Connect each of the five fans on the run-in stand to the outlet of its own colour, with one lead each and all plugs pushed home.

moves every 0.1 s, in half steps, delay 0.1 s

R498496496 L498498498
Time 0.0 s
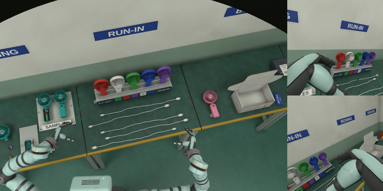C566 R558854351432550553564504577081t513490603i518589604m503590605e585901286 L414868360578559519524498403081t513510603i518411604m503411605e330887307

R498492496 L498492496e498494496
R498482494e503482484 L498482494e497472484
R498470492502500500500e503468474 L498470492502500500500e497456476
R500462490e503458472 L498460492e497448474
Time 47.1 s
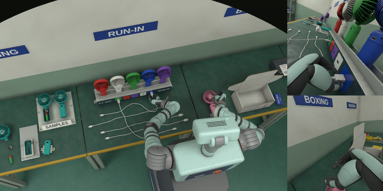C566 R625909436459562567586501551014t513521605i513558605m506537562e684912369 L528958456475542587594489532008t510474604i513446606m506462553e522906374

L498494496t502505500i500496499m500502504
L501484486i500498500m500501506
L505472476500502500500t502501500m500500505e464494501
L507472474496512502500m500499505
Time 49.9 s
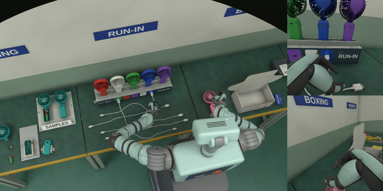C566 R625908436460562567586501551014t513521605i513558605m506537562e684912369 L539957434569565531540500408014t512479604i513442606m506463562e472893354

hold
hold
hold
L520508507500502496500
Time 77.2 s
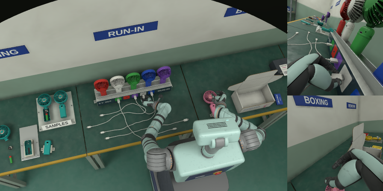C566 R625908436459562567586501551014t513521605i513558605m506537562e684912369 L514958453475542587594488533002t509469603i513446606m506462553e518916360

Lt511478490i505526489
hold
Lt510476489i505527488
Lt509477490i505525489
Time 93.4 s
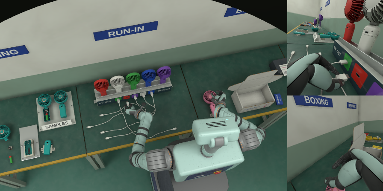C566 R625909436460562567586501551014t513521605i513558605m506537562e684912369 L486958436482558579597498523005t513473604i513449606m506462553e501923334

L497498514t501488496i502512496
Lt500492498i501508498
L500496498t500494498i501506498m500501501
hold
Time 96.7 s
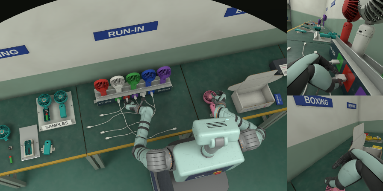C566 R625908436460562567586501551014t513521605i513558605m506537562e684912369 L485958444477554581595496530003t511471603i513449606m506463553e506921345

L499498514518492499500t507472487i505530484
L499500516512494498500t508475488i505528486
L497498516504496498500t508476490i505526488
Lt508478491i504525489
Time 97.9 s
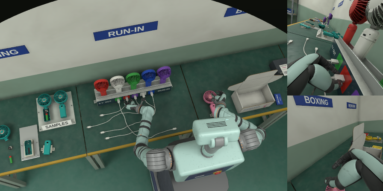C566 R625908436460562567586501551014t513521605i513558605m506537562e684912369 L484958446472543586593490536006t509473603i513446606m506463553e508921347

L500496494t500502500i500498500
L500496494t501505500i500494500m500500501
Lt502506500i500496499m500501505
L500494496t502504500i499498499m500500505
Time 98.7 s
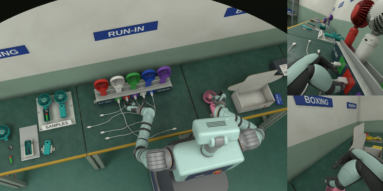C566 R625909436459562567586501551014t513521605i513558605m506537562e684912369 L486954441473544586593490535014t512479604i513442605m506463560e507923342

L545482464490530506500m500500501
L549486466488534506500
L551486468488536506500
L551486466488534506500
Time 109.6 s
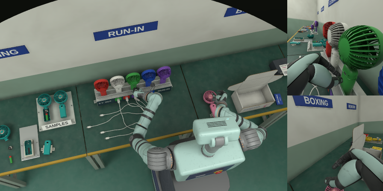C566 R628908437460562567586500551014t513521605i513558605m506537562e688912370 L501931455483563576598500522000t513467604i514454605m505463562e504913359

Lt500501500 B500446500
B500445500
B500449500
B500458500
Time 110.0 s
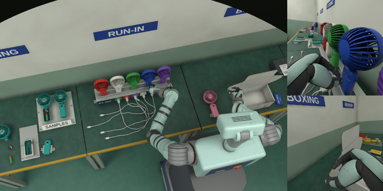C566 R655909443459562567586501551014t513521605i513558605m506537562e711912375 L528930461482563576598501522000t513468604i514453606m505463562e526913364

B500471500
B500487500
hold
hold
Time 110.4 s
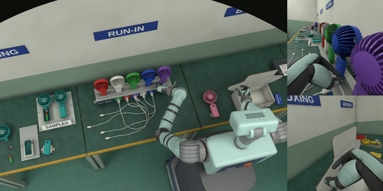C566 R665909445459562567586501551014t513521605i513558605m506537562e723913378 L537930463482563576598501522000t513469604i514453606m505463562e538913367

hold
hold
hold
hold
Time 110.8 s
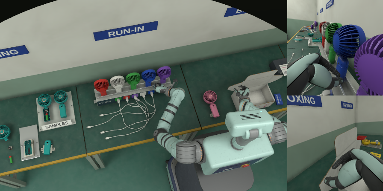C566 R663908445460562567586501551014t513521605i513558605m506537562e723912378 L536930462483563576598500522000t513469604i514453606m505463562e538913367

hold
hold
hold
L499498470500492500500t500502500i500498500
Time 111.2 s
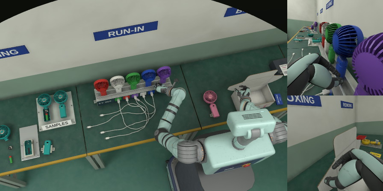C566 R664908445459562567586501551014t513521605i513558605m506537562e723912378 L536930463483563576598501522000t513469604i514453606m505463562e538913367

L502496442500486500500t500507500i499493500
L501496422500480500500t500508500i499492500
L499498410500476500500
L496504406498472498500
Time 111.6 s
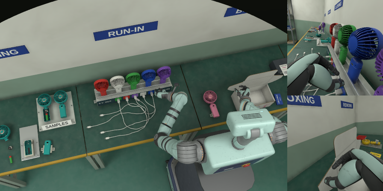C566 R664908445459562567586501551014t513521605i513558605m506537562e723912378 L536930449474563574594500533007t513475604i513447606m505463562e538916361

L489516412498468498500
L472540445500466500500e511514476
L455562480500466500500e498498506
L448572506498470500500
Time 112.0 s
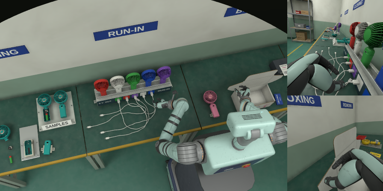C566 R664908445459562567586501551014t513521605i513558605m506537562e723912378 L531937434458563565584500554010t513477604i513445606m505463562e540921352

L447572516498474500500
L453564516498478498500
L461554515500480498500
L468544511500484498500
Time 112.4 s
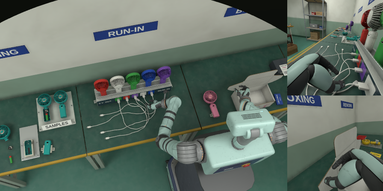C566 R664909445460562567586501551014t513521605i513558605m506537562e723912378 L520952438447564555572500569010t513477604i513445606m505463562e541918359

L474534509500488498500
L488516506
L496502500500498500500
hold
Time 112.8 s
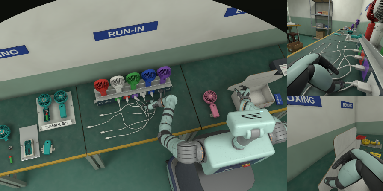C566 R664908445460562567586501551014t513521605i513558605m506537562e723912378 L515959440443564551567500574010t513477604i513445606m505463562e544916365

hold
L500494490498516500500
L501490484498530500500t500501500
L499488480498536498500e460512438
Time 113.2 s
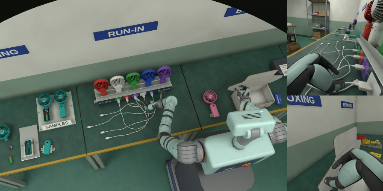C566 R664909445459562567586501551014t513521605i513558605m506537562e723912378 L515958439447565555572501569010t513477604i513445606m505463562e543917362

L499486480498536498500
L499486480498536500500
L501488482498536500500
L501488484498534500500
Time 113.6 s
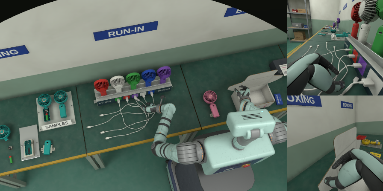C566 R664908445459562567586501551014t513521605i513558605m506537562e723912378 L516956435465566566588501547011t513477604i513445606m505463562e534919349

L501488484498534500500
L501488482498536500500
L501488482498536500500
L499486482498534500500
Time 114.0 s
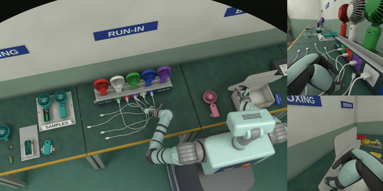C566 R664909445459562567586501551014t513521605i513558605m506537562e723912378 L517954432483568572598501521011t513477604i513445606m505463562e526918337

L499486482498534498500
L501486484498536498500
L501486484498536500500
L501486484498536500500
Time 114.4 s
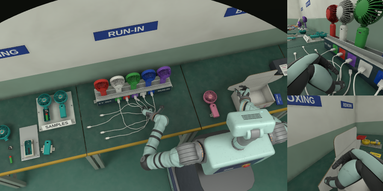C566 R664908445459562567586501551014t513521605i513558605m506537562e723912378 L517952429503569572600501494011t513477604i513445606m505463562e517912327

L501486486498536500500
L501486486498534498500
L501488486498532498500
L500492490498520500500
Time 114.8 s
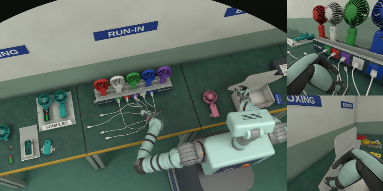C566 R664908445460562567586501551014t513521605i513558605m506537562e723912378 L518949425523570567595500468011t513477604i513445606m505463562e509904320

hold
L500496498500502500500
L500496500
hold
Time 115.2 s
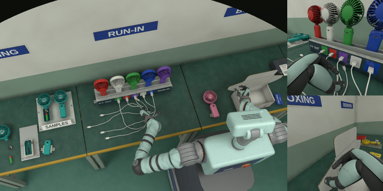C566 R664908445460562567586501551014t513521605i513558605m506537562e723912378 L518949424527571565593500462011t513477604i513445606m505463562e506900319

B500501500
B500509500
B500521500
B500527499
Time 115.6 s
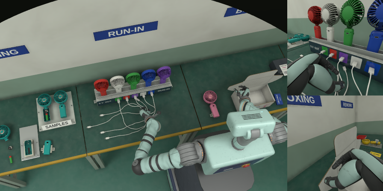C566 R663909445459562567586502551014t513521605i513558605m506537562e722912377 L517948424526571565593500462011t513477604i513445606m505463562e504900319

B500522499
hold
L510494500
hold
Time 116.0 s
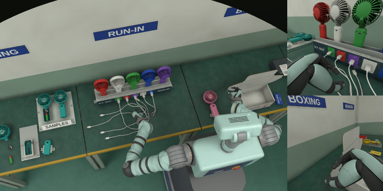C566 R651908442460562568586500551014t513521605i513558605m506537562e713912375 L505950422528570565593499462011t513477604i513445606m505463562e496900317

hold
hold
hold
hold
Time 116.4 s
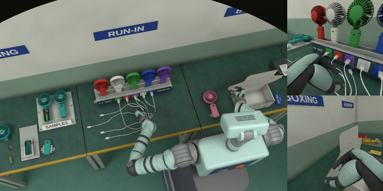C566 R656909443459562567586501551014t513521605i513558605m506537562e714912375 L510949423526571565593500462011t513477604i513445606m505463562e496900317

hold
hold
hold
L510496506502484502500
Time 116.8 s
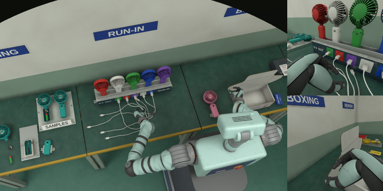C566 R654908442460562567586501551014t513521605i513558605m506537562e713912375 L508949422527571565593500462011t513477604i513445606m505463562e496900317

L510498510502470500500
L510500512502466500500
L509500514502464502500
L509502516504464502500
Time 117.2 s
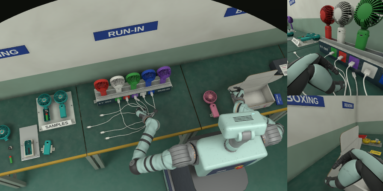C566 R654908442460562567586501551014t513521605i513558605m506537562e714912375 L509949425512570570598501483011t513477604i513445606m505463562e502906321

L511504516504464500500
L513504517502464500500
L513506517502464502500
L511508516502464502500
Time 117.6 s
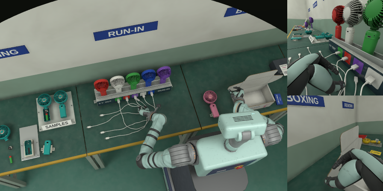C566 R654908443460562567586501551014t513521605i513558605m506537562e713912375 L511951429492568573599501510011t513477604i513445606m505463562e511915330

L511508518504464500500
L511508518504466500500
L511510518502466502500
L511512518502464502500
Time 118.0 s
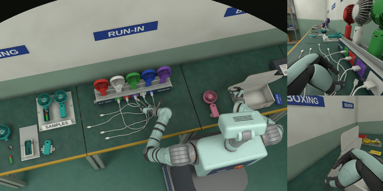C566 R654908443460562567586501551014t513521605i513558605m506537562e713912375 L513954433472567569593501536011t513477604i513445606m505463562e522920341

L511510518502464500500
L509510518502464500500
L509510516502464500500
L509510516504466500500
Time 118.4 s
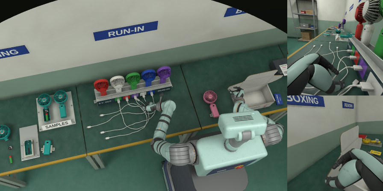C566 R654909443460562567586501551014t513521605i513558605m506537562e713912375 L515957438453565560579501561011t513477604i513445606m505463562e533920354

L509508514504468500500
L506504508502480500500
L502498502500494500500
hold
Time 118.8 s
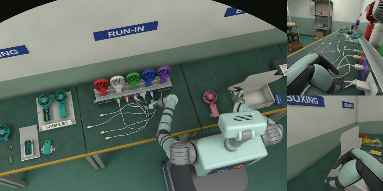C566 R655909443460562567586501551014t513521605i513558605m506537562e714912375 L516959440442564551567500575011t513477604i513445606m505463562e541916366

hold
hold
hold
L505478482496516498500t500495500i500506500
